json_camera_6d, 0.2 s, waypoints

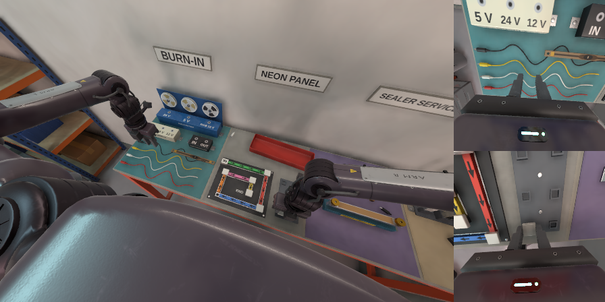R 214 233 584, 0 54 84, 95 27 -18, 27. L -335 -35 676, 0 54 84, 95 27 -17, 26. Base. Camera 1472, 0 -54 -84
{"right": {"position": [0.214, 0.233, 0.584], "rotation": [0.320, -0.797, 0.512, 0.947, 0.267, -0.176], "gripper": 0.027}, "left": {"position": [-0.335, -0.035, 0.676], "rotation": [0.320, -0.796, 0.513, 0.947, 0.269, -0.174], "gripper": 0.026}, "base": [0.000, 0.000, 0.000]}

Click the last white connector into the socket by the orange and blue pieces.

{"right": {"position": [0.214, 0.231, 0.581], "rotation": [0.320, -0.797, 0.512, 0.947, 0.267, -0.176], "gripper": 0.017}, "left": {"position": [-0.335, -0.035, 0.676], "rotation": [0.321, -0.796, 0.513, 0.947, 0.270, -0.173], "gripper": 0.026}, "base": [0.000, 0.000, 0.000]}
